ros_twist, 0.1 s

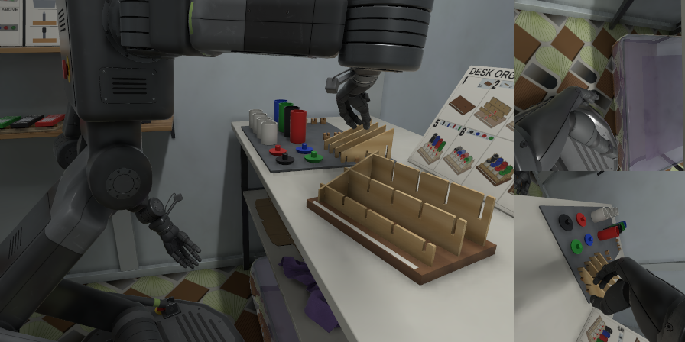R 530 -188 898, 48 -7 -87, 10 99 -3, 20, tips 15 29 124, 24 64 125, 6 64 125, -10 40 66, -21 39 60. L 219 192 410, 46 -74 -48, -18 -61 77, 96, tips 15 12 123, 21 -106 124, 4 -106 125, -13 -107 122, -28 -104 102. Base. Camera -132 -796 1091, 48 81 -34, 86 -51 -1

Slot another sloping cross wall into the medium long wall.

right_twist: {linear: {x: 0.205, y: 0.208, z: -0.003}, angular: {x: 0.10, y: -0.03, z: -0.27}}
right_gripper: {position: 0.020}
right_thumb: {thumb_x: 0.000, thumb_y: 0.000, thumb_z: 0.000}
right_index: {index_x: 0.000, index_y: 0.000, index_z: 0.000}
right_middle: {middle_x: 0.000, middle_y: 0.000, middle_z: 0.000}
right_ring: {ring_x: 0.000, ring_y: 0.000, ring_z: 0.000}
right_little: {little_x: 0.000, little_y: 0.000, little_z: 0.000}
left_twist: {linear: {x: 0.000, y: 0.000, z: 0.000}, angular: {x: 0.00, y: 0.00, z: 0.00}}
left_gripper: {position: 0.096}
left_thumb: {thumb_x: 0.000, thumb_y: 0.000, thumb_z: 0.000}
left_index: {index_x: 0.000, index_y: 0.000, index_z: 0.000}
left_middle: {middle_x: 0.000, middle_y: 0.000, middle_z: 0.000}
left_ring: {ring_x: 0.000, ring_y: 0.000, ring_z: 0.000}
left_little: {little_x: 0.000, little_y: 0.000, little_z: 0.000}
cmd_vel: {linear: {x: 0.000, y: 0.000}, angular: {z: 0.00}}
